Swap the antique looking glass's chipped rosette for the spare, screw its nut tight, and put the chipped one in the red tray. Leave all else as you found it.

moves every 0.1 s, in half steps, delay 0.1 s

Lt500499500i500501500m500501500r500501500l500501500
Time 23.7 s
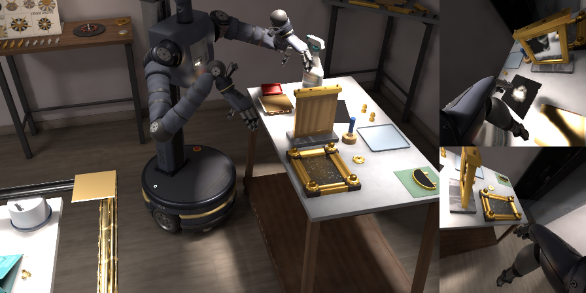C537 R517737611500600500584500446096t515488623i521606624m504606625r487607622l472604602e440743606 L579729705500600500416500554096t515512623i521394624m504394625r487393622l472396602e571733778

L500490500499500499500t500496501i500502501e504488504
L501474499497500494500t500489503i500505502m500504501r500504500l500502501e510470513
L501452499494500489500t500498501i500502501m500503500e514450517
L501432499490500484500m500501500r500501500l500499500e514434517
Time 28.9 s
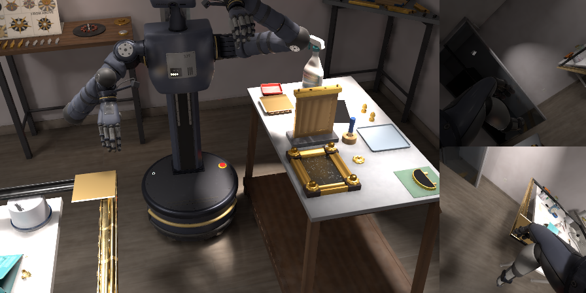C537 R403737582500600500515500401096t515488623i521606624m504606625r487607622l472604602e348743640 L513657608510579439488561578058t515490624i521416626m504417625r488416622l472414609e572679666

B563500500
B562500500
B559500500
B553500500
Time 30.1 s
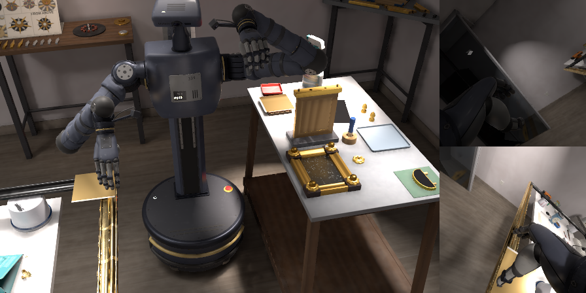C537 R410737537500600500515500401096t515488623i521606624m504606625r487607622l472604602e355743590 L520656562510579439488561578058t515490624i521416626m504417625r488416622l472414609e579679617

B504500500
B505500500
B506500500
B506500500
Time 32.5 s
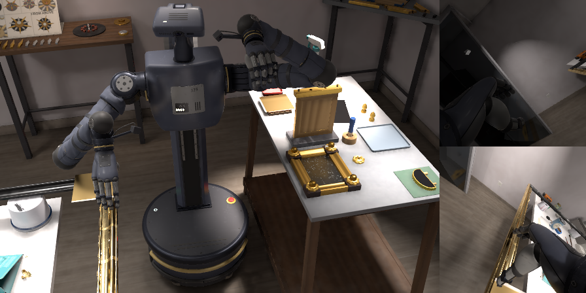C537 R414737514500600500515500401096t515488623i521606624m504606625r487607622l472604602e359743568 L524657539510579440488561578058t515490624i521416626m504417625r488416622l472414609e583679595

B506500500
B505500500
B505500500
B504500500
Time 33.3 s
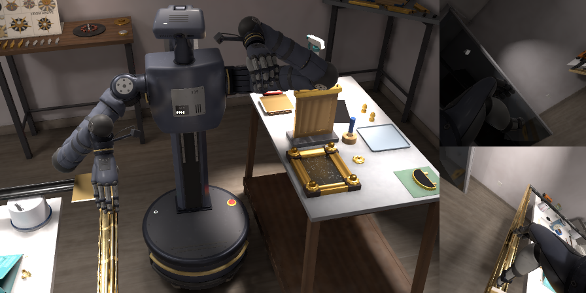C537 R414737510500600500515500401096t515488623i521606624m504606625r487607622l472604602e360743564 L525657535510579440488561578058t515490624i521416626m504417625r488416622l472414609e584679591

hold
hold
hold
hold
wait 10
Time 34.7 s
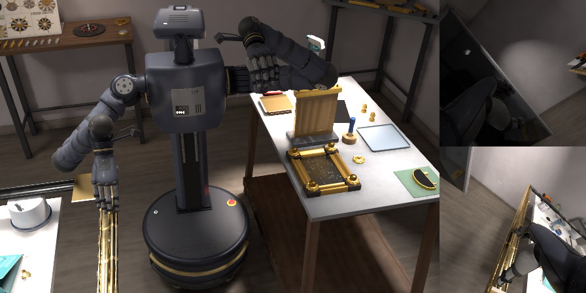C537 R414737510500600500515500401096t515488623i521606624m504606625r487607622l472604602e360743564 L525657535510579440488561578058t515490624i521416626m504417625r488416622l472414609e584679591

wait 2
R500484497496500499500t500501500i500499500m500499500r500499500l500499501e490484499
R500466494490500499500t500509502i500496501m500497500r500495500l500497502e482464496
R501444493486500497500t500502501i500498501r500497500l500498501e476448493
R503428492483500497500t500513502i500492502m500497500r500493500l500495503e472436492
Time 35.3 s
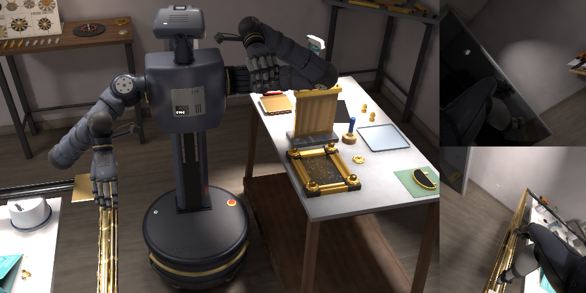C537 R414732509501600495515495401096t515493624i521603625m504604625r488603622l472602603e357739564 L525657535510579440488561578058t515490624i521416626m504417625r488416622l472414609e584679591

R501416490479500496500t501532502i499482503m500492501e473430493
R500408492476500496500t500504500i500495500m500493500r500495500l500496502e487444490
R501406496476500496500t500495499i500501499r500495500l500497502e501460484
R500408500476500496500t499489498i500501498m500496500r500495500l500497501e501460487
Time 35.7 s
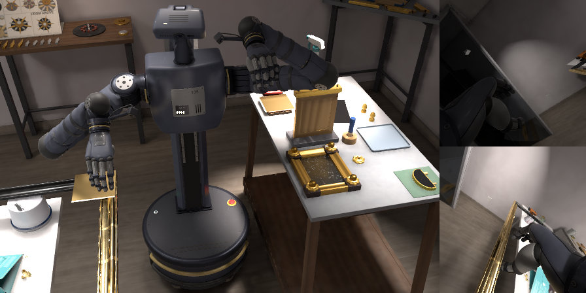C537 R415713506503598479515479403071t515509626i521592627m504597626r488597622l472597606e353726562 L525657535510579440488561578058t515490624i521416626m504417625r488416622l472414609e584679591

R500416503479500496500i500499499m500495500r500495500l500497501e497460492
R499424507480500497500t500504499i500497499m500495500r500495500l501495502e500468492
R499436507483500497500t500502500i500496500m500495500r500495500l501495502
R500448506486500497500t500503500i500495500m500495500r500495500l500495502
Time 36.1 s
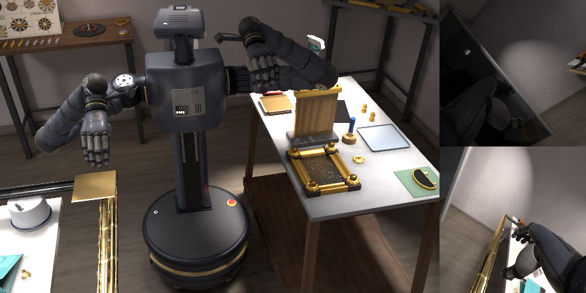C537 R415695507505593463514463408073t515504625i521591625m504591625r488591622l472592608e353717559 L525657535510579440488561578058t515490624i521416626m504417625r488416622l472414609e584679591

R499462504490500499500t500504500i500495500m500495500r500496500l500497501
R499474504493500499500t500503500
R500486503t500503500i500497500
Rt501515499i500491500m500495499
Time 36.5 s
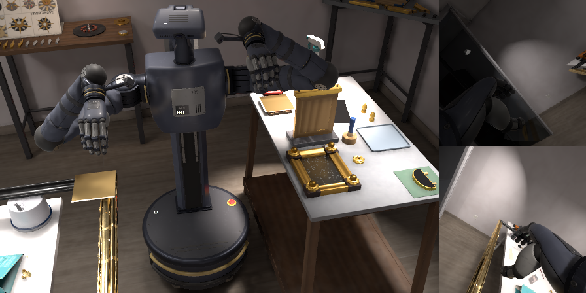C537 R415687507507590457514457411064t515507625i521586625m504586626r488586622l473588610e354714558 L525657535510579440488561578058t515490624i521416626m504417625r488416622l472414609e584679591

Rt500501500i501500500m500499500
Ri500502500
hold
Rm500501500
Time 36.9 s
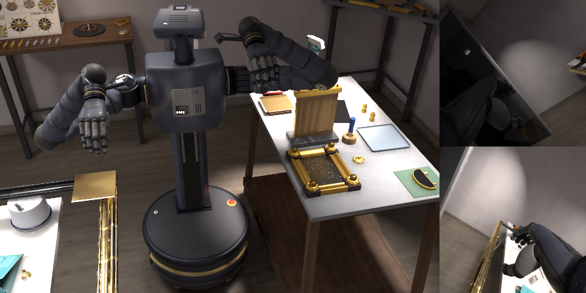C537 R415687507507590457514457411060t515510625i521585625m504585625r488586622l473588610e355714557 L525657535510579440488561578058t515490624i521416626m504417625r488416622l472414609e584679591

B505500500
B514500500
B524500500
B532500501
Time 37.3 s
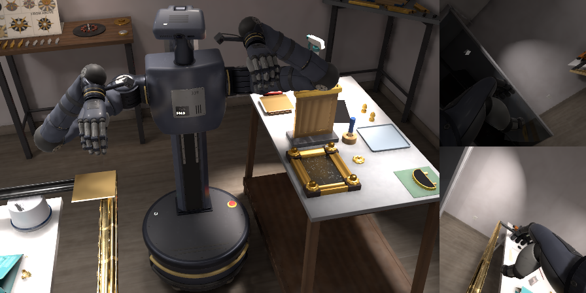C537 R415686504507590457514456411062t515509625i521585625m504585625r488586622l473588610e355714555 L525656532510579439488562578058t515490624i521416626m504417625r488416622l472414609e584679588

B540500501
B547500501
B553500501
B558500501
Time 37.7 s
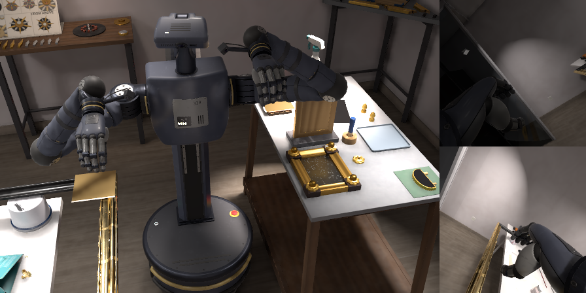C537 R418687485507590457514456411062t515509625i521585625m504585625r488586622l473588610e358714538 L528657513510579439487561578058t515490624i521416626m504417625r488416622l472414609e587679571

B563500501
B566500501
B568500501
B569500501
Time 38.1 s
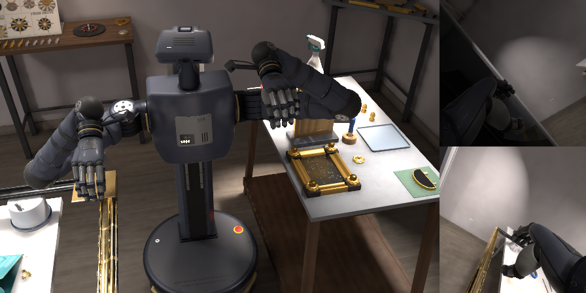C537 R423687457507590457514457411062t515509625i521585625m504585625r488586622l473588610e362714510 L533657485510579440487561578058t515490624i521416626m504417625r488416622l472414609e591679545

B568500501
B565500501
B562500501
B557500501
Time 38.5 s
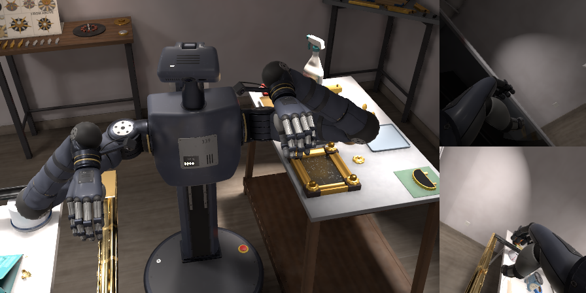C537 R428687427507590457514457411062t515509625i521585625m504585625r488586622l473588610e367714480 L538657456510579440487561578058t515490624i521416626m504417625r488416622l472414609e596679515

B552500501
B545500501
B538500501
B530500500
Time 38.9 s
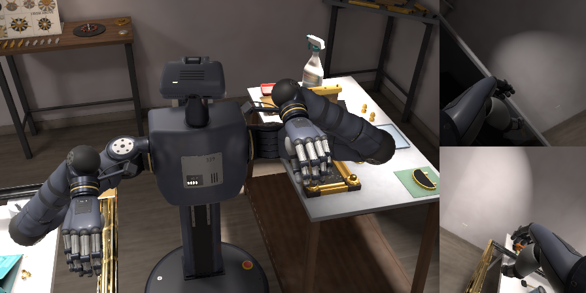C537 R432687405507590457515457411062t515509625i521585625m504585625r488586622l473588610e371714457 L542657434510579440487561578058t515490624i521416626m504417625r488416622l472414609e600679493

B521500500
B512500500
B504500501
B500500504
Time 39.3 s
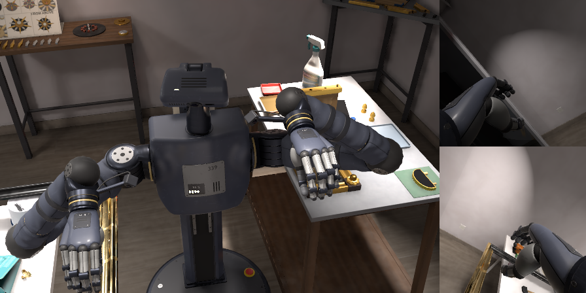C537 R434687397507590457515457411062t515509625i521585625m504585625r488586622l473588610e373714447 L544657426510579440487561578058t515490624i521416626m504417625r488416622l472414609e602679483

B499500509
B500500515
B500500521
R503500497 B500500526
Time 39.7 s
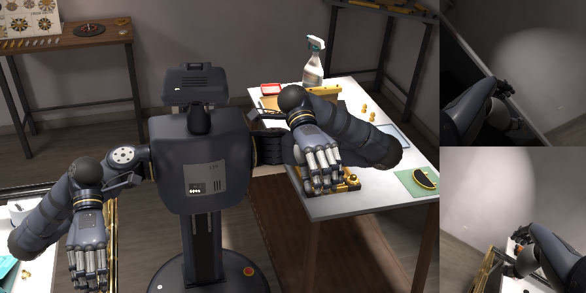C537 R438687396509590457518457412062t515509625i521585625m504585625r488586622l473588610e375714444 L547657429512579440484561577058t515490624i521416626m504417625r488416622l472414609e603679486

B500500531
B500500536
L501500501 B500500541
B500500546
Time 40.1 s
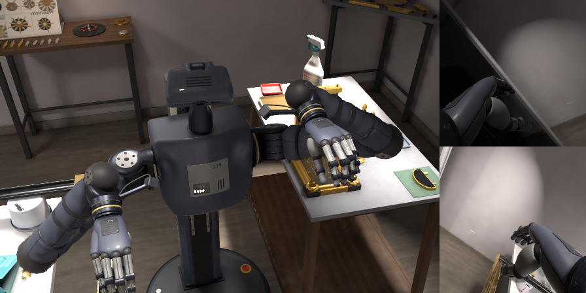C537 R453687393513590459526457414062t515509625i521585625m504585625r488586622l473588610e385714435 L557657437518579442476561575058t515490624i521416626m504417625r488416622l472414609e607679498

R501500501 L501500501 B500500550
B500500554
R501500501 B500500559
L501500501 B500500563
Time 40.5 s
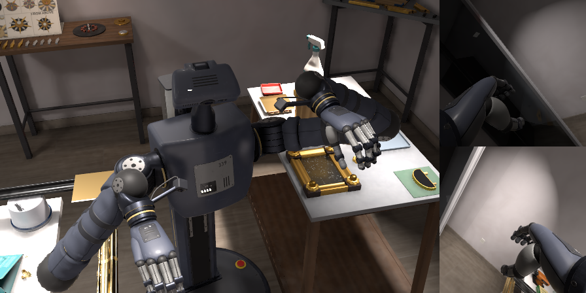C537 R476687391519590461540457419062t515509625i521585625m504585625r488586622l473588610e401714422 L572657450527579445465561571058t515490624i521416626m504417625r488416622l472414609e612679518

B500500566
B500500569
R500498500500498500500 B500500572
B500500575
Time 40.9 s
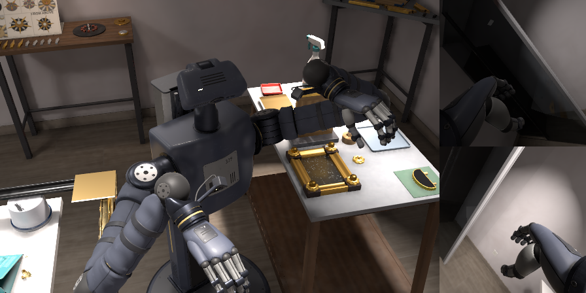C537 R507687393527590466556457429062t515509625i521585625m504585625r488586622l473588610e426714408 L588657472538579452451561562058t515490624i521416626m504417625r488416622l472414609e613679545

B500500578
R501500501 B500500580
B500500581
B500500582
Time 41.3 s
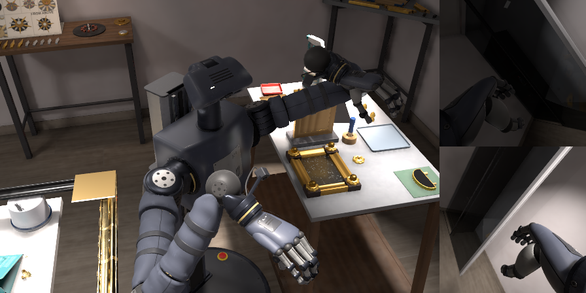C537 R540687404534590474572457445062t515509625i521585625m504585625r488586622l473588609e458714399 L601657500548579463437561548058t515490624i521416626m504417625r488416622l472414609e607679577

B500500584
B500500585
B500500585
B500500585
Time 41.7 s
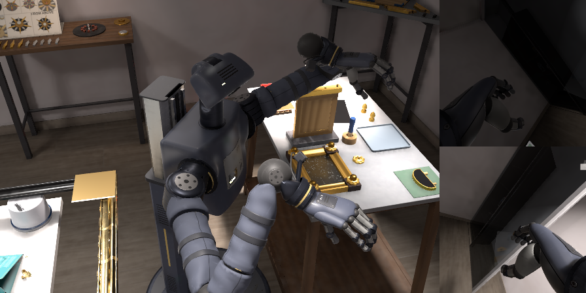C537 R572687424540590484583457465062t515509625i521585625m504585625r488586622l473588610e493714398 L606657532556579476427561531058t515490624i521416626m504417625r488416622l472414609e592679608

L499498501 B500500584
B500500583
B500500582
B500500581
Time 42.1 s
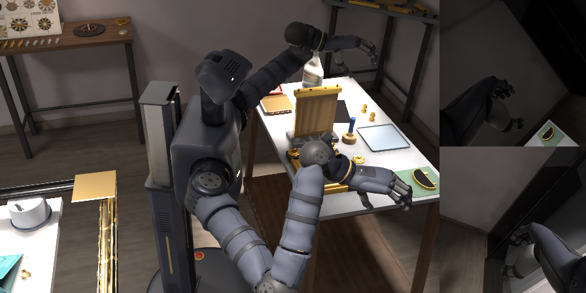C537 R598687451543590494589457488062t515509625i521585625m504585625r488586622l473588610e528714406 L603657565561579492422561511058t515490624i521416626m504417625r488416622l472414609e570679634

B500500579
B500500577
B500500574
B500500571
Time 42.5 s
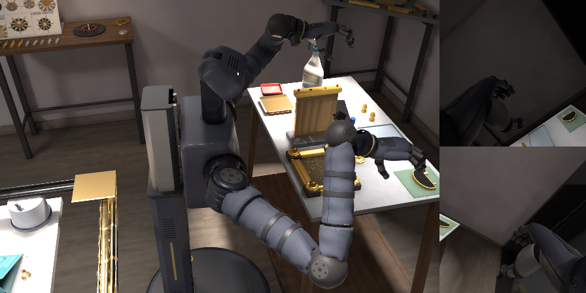C537 R615687482543590505590457510062t515509625i521585625m504585625r488586622l473588610e558714422 L592657593561579506421561492058t515490624i521416626m504417625r488416622l472414609e543679653

B500500568
R499500499 B500500565
B500500561
B500500557
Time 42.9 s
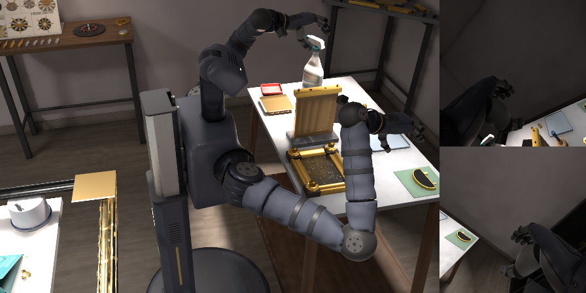C537 R623687511541590514586457528062t515509625i521585625m504585625r488586622l473588610e580714441 L578657615558579519425561476058t515490624i521416626m504417625r488416622l472414609e517679664

L500500497 B500500552
B500500548
B500500544
B500500539
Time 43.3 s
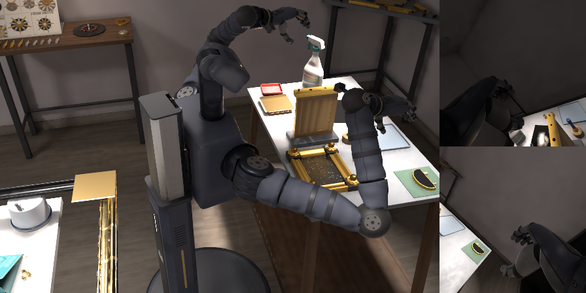C537 R625687534538590520580457541062t515509625i521585625m504585625r488586622l473588610e595714459 L564657630555579528430561464058t515490624i521416626m504417625r488416622l472414609e496679668

L500500500 B500500533
R500500497 B500500528
L501500499 B500500523
B500500518
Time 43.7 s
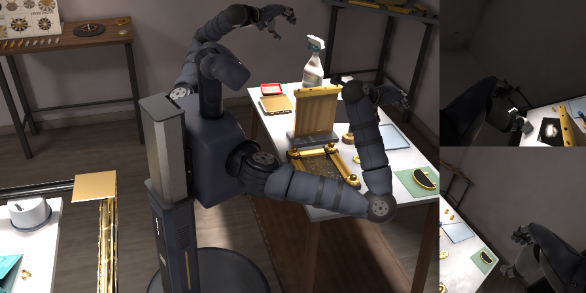C537 R624687548536590524576457549062t515509625i521585625m504585625r488586622l473588610e602714472 L554657638552579533433561457058t515490624i521416626m504417625r488416622l472414609e481679669

R500500497500502500500 L501500499 B500500513
B500500507
hold
hold
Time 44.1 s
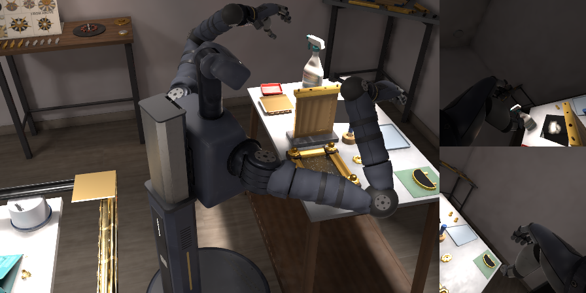C537 R624687553536590524575457551062t515509625i521585625m504585625r488586622l473588609e605714477 L551657640550579535435561455058t515490624i521416626m504417625r488416622l472414609e476679669

R497514511499498501500r500499500l500499500 L500516492497500503500e492496500
R493530527496494504500r500498500l500498500 L500536480496500507500e484488499
R489546545493492507500t500504500i500497500m500499500 L500556472493500510500e482486499
R486558557492490508500t500502500m500497500r500497500l500498500 L500574463492500511500e493492499
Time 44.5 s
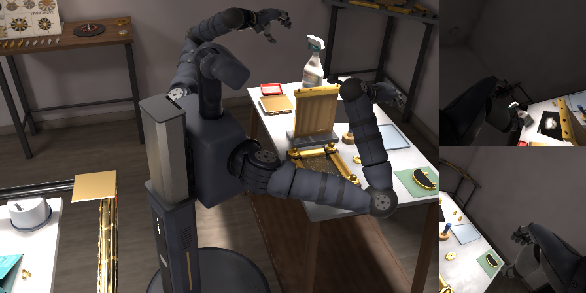C537 R623691556533591523574459554062t515509625i521585625m504585625r488585622l473586610e605715478 L551662637548581533433558454058t515490624i521416626m504417625r488416622l472414609e474678669

R484566564490488510500t500503500i500498500m500499500r500498500 L501586456490500516500e500490497
R484572569490488510500t500507500i500496500m500497500r500497500l500498500 L503590452489502517500e506486494
R483574571490488510500t500501500i500499500m500499500 L503590452489502517500e516492496
R482574569490488510500t500505500i500496500m500497500r500497500l500497500 L501592453489500517500e520486492
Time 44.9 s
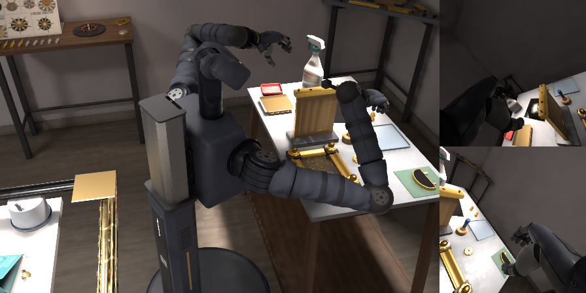C537 R619707571524595519572469563053t515514625i521581625m504583625r488582622l473584610e606721487 L551682627538588526427547450058t515490624i521416626m504417625r488416622l472414609e474675668

R483574571490486510500t500500499i500499500m500499500 L500594455489500517500e528494492
R483572571490486510500t500505499i500497500m500498500r500497500l500497500 L500594458487502518500e540510494
R482572569490488510500t500501500m500497500l500499500 L503598463486502520500e545524497
R482574569490488510500t500503500i500498500m500498500r500497500l500498500 L504600467487500518500e547528499
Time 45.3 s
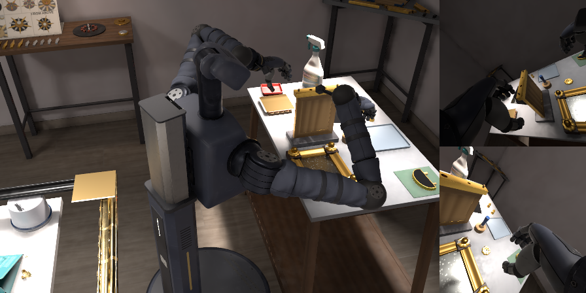C537 R615723586515598513567480572048t515517624i521578625m504581625r488579622l473581610e605727497 L551703617526595518421532447058t515490624i521416626m504417625r488416622l472414609e481675667

R483574571490486510500t500500501i500498500m500497500 L504602473489500517500
R483572571490486510500t500503500m500499500r500497500l500497500 L504602479490500516500
R483572568489486511500t500508499i500496499m500497499 L503602486490500513500
R484572564487486513500t500501500i500499500m500499500l500498500 L503602492490500513500
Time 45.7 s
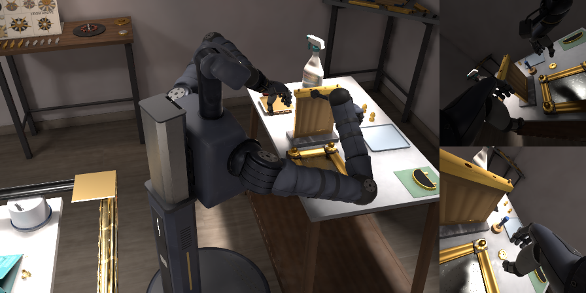C537 R611740602506600505560493580043t515519625i520576625m504578625r488576622l473578610e603733509 L552726611514599510418517445058t515490624i521416626m504417625r488416622l472414609e490683667

R484568555492490508500t500504499i500497500m500498500 L503598494490500513500e514552506
R486566545499496504500t500497500i501500500m500497500 L504590499492500511500
R492558534501498501500t500498500 L504574499493500510500
R494550525 L501560499494500508500
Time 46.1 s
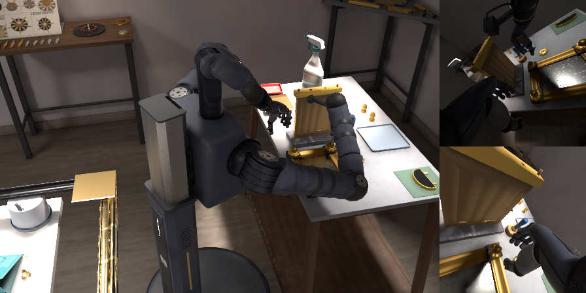C537 R607755613500600500555500583038t515522624i521574625m504575625r488575622l472577610e599738518 L552747610504600503417505444058t515490624i521416626m504417625r488416622l472414609e494695668

R494538517 L500544500496500507500
R494526511 L500532500
R497514506 L500516500499500501500
hold
